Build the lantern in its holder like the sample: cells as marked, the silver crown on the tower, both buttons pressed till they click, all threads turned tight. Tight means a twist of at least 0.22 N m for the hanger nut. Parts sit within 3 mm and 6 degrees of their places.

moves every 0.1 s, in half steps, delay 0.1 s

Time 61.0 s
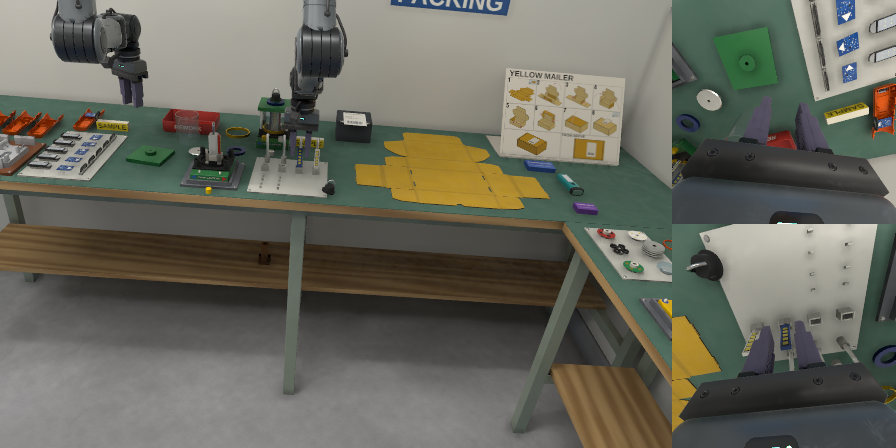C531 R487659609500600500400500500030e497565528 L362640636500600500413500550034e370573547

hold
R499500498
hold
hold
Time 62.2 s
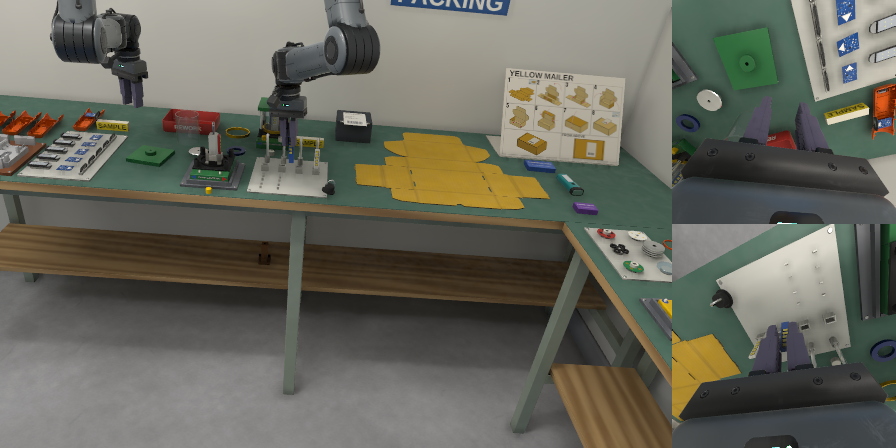C531 R476645598511599490404513526014e520563535 L362640636500600500413500550034e370573547

R420464437493552477500e541518592
R401456444495558478500
R393454464500558481500
R388454488509556487500
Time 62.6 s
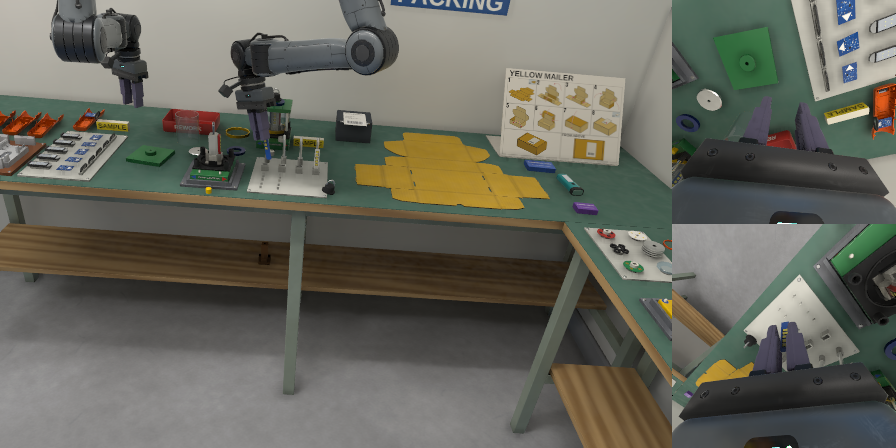C531 R456637587521596481427529561013e522568555 L362640636500600500413500550034e369573547

R386454510514556492500
R385456529516556497500
R389460546520556504500
R393468560524556511500
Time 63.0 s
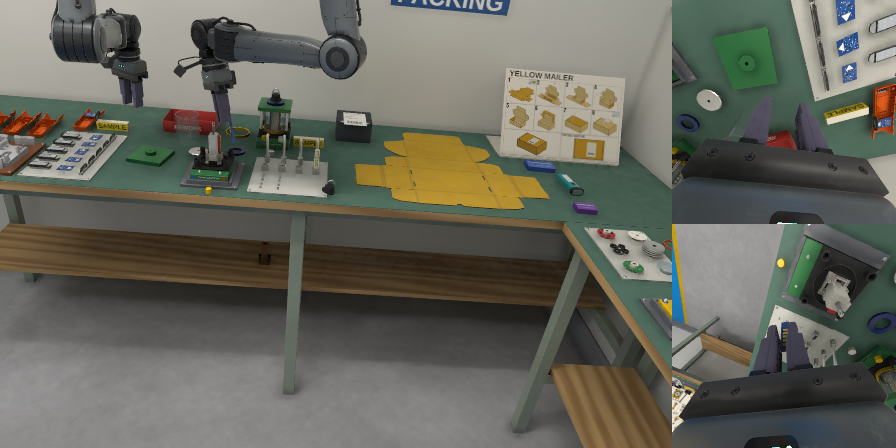C531 R432627592517597485461521590013e506575570 L362640636500600500413500550034e369573547

R404492563526556515500
R424540552524554518500
R452574535520542517500
R479574515512522511500
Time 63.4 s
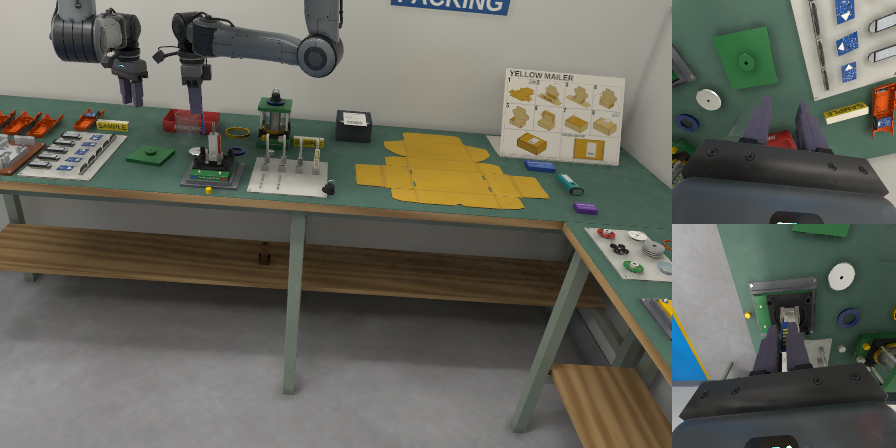C531 R415634604502600498497502600013e496576573 L362640636500600500413500550034e370573547

R497554503
R502528501
hold
hold
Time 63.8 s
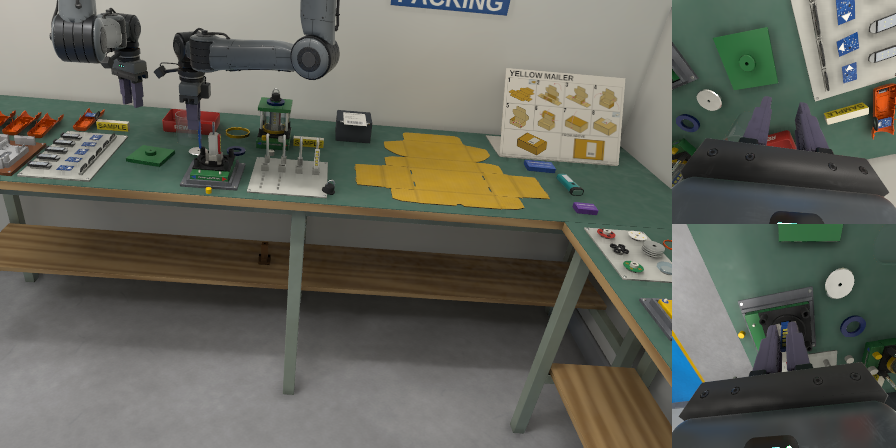C531 R414641604500600500500500600013e495576569 L362640636500600500413500550034e370573547

hold
R520500498499500502500
R537500499500500506500
R533504498
R516508497501500502500
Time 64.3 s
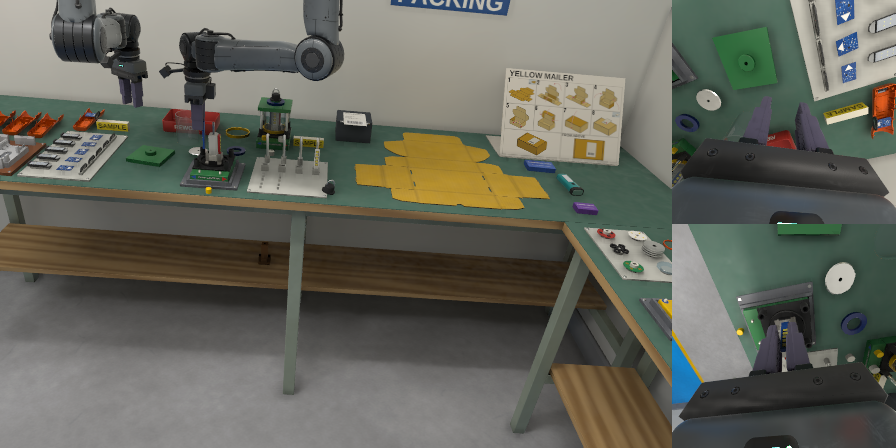C531 R419641604497600500500500600013e499576564 L362640636500600500413500550034e370573547

R502508499
R500510500
R501512502
R500514500
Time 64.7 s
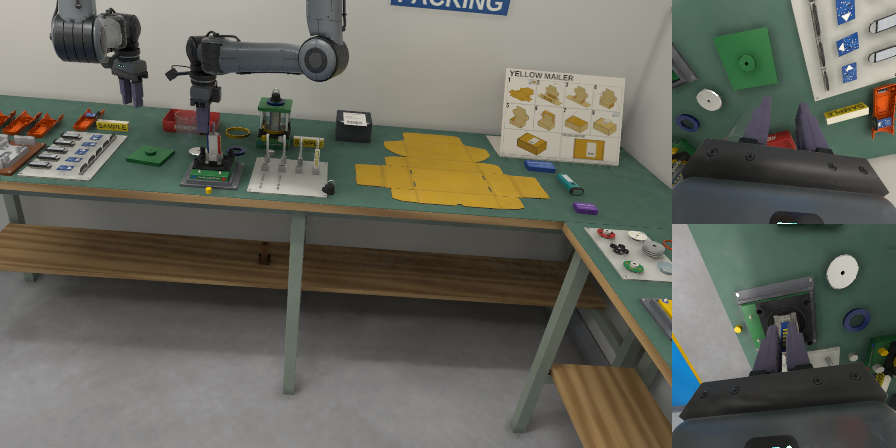C531 R420643604496600500500500600013e499575562 L362640636500600500413500550034e370573547

hold
hold
hold
hold
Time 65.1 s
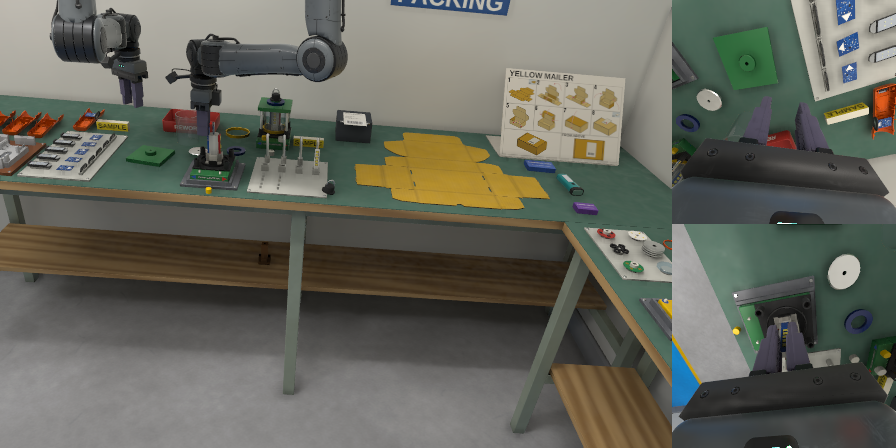C531 R420644604496600500500500600013e499575561 L362640636500600500413500550034e370573547

hold
hold
hold
hold
